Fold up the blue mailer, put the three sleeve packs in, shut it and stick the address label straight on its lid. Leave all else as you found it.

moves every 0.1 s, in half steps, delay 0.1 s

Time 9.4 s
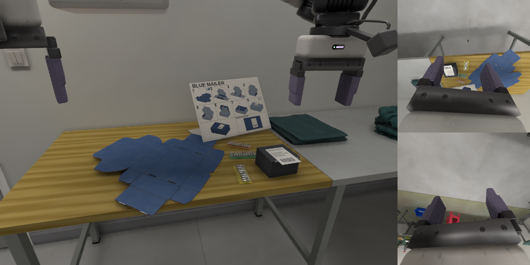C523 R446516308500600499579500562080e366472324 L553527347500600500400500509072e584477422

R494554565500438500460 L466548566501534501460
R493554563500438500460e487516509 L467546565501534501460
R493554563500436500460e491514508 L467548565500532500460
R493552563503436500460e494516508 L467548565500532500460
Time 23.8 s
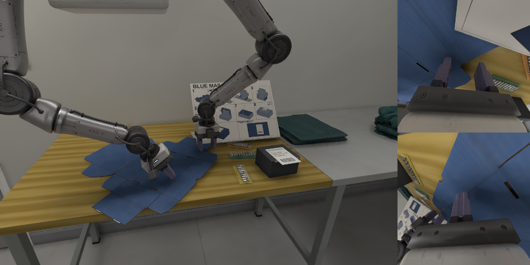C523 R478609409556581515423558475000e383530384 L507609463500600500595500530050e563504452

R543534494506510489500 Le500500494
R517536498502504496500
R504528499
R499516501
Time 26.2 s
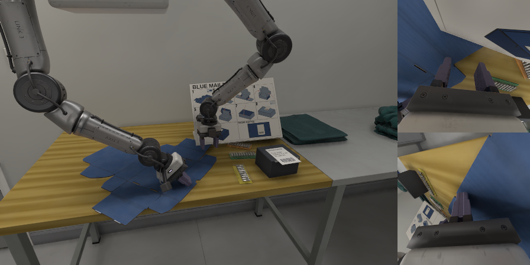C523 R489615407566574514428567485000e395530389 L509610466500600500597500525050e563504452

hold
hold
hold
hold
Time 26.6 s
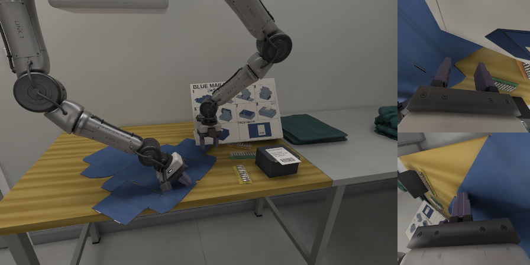C523 R489615407566574514428567485000e395530389 L509610466500600500597500525050e563504452

hold
hold
hold
hold
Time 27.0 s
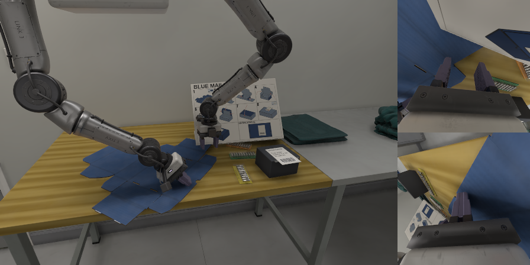C523 R489615407566574514428567485000e395530389 L509610466500600500597500525050e563504452

hold
hold
hold
hold
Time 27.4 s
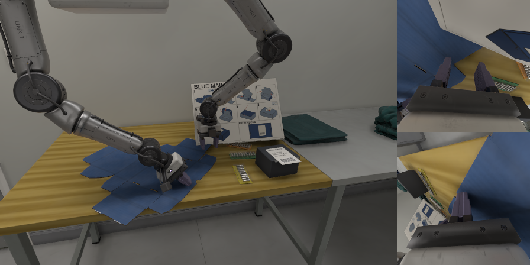C523 R489615407566574514428567485000e395530389 L509610466500600500597500525050e563504452

hold
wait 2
R497514500 L511504506500498500540
R497518500 L521506511500498500540
L526508514500498500540
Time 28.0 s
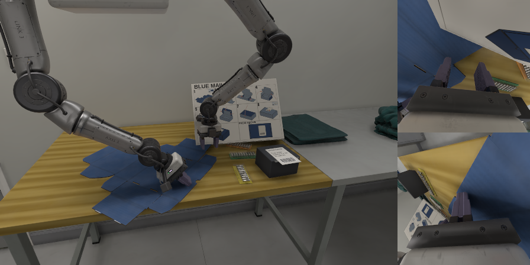C523 R489615407566574514428568485000e396530389 L510610466500600500597500526050e563504452

L523508514500498500540
L515504519500498500540
L506502524500496500533
L500502524500496500500
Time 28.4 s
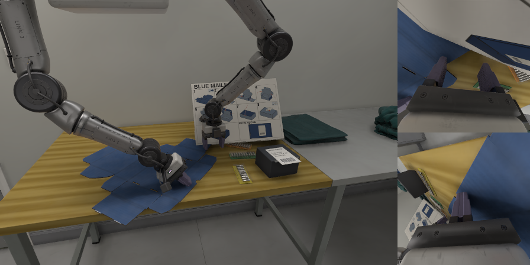C523 R489615407566573514428568485000e396530389 L514612469500600500596500527070e564502454

L499500523500496500500
L501498534501496499500
L505498544
L505498550504494499500
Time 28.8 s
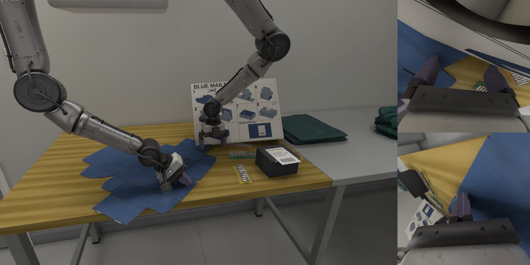C523 R490615407567573515428568485000e396530390 L513612471500600498596501529093e563503456

L506498551506492500500
L507498556507492499500
R491520490 L507498558507490499500
hold
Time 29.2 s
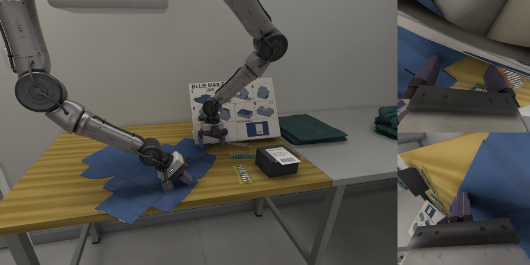C523 R490614409567572516429569485000e397530390 L512612475499600496595502530092e561503459

L511498544
hold
hold
hold
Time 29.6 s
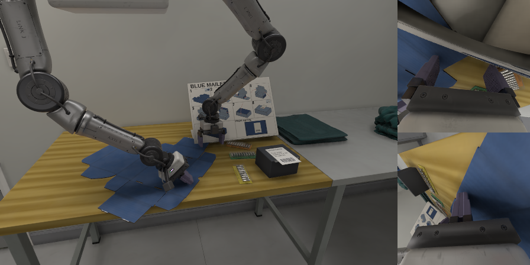C523 R491614409567572516429569485000e397530390 L512612477499600496595502532092e561503460

hold
hold
hold
hold
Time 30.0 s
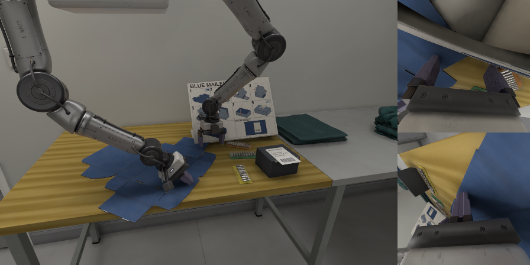C523 R491614409567572516429569485000e397530390 L512612478499600496595502532093e561503460

hold
hold
hold
hold
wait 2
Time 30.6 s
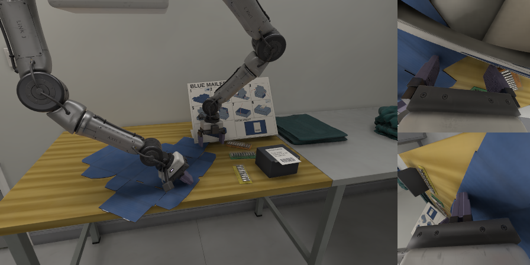C523 R491615409567572516429569485000e397530390 L512612478499600497595502532093e561503460

hold
hold
hold
hold
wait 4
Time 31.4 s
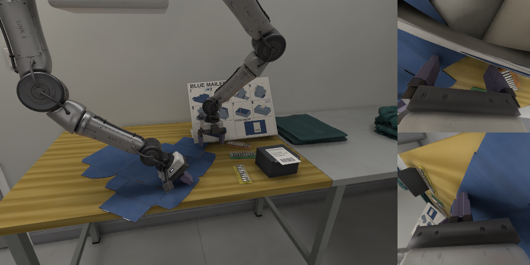C523 R491615409567572516429569485000e397530390 L512612478499600497595502532093e561503460

hold
hold
hold
hold
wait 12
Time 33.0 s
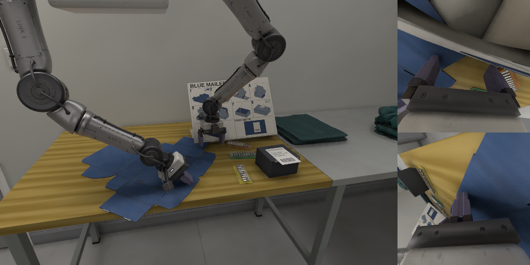C523 R491615409567572515429569485000e397530390 L512612479499600497595502532093e561503460

hold
hold
hold
hold
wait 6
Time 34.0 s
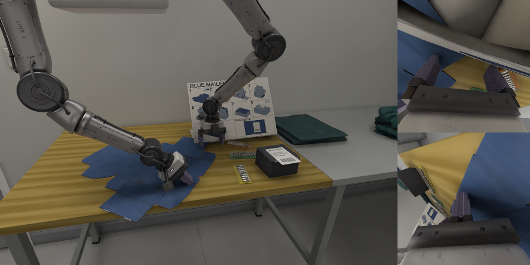C523 R491615409567573515429569485000e397530390 L512612479499600497595502532093e561503460

hold
hold
hold
hold
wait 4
